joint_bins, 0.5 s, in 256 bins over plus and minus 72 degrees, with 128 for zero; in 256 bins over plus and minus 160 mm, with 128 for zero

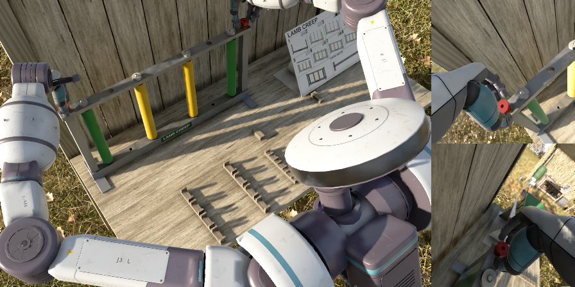R joints 143 32 -120 68 83 -100 115, 894 -362 406, -1 0 -100, 7 -100 0, 41, tips 21 27 153, 33 89 155, 9 89 154. L joints 129 53 -91 80 86 -63 15, 897 354 410, 0 0 -100, -97 24 0, 40, tips 22 -27 153, 33 -87 154, 9 -88 154. Torso joints 424. Base. Camera -99 435 1326, 51 -33 -80, -58 -82 -4

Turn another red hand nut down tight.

131 137 128 142 120 145 105 88 128 128 128 128 128 128 128 128 128 138 116 112 132 98 93 224 86 128 128 128 128 127 128 128 128 128 128 128 128 128
